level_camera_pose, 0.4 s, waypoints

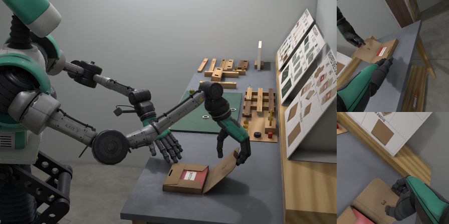R 172 625 1263, -22 97 3, 96 22 -14, 36, tips 15 21 124, 21 72 126, 4 72 125, -12 73 122, -28 75 109. L -58 720 1455, 4 100 -3, -56 5 83, 30, tips 56 -104 75, 27 -143 97, 4 -153 102, -18 -145 97, -40 -123 85. Base. Camera 724, -1 35 94, 100 2 0
R543656566478597503596522486036t500500500i500500500m500500500r500500500l500500500 L486680614504600497444505583030t500500500i500500500m500500500r500500500l500500500 B500500500

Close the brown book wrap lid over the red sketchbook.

R526650570490599501599510487036t500499500 L485682615501600500444500583015i500499500m499514513 B500500501
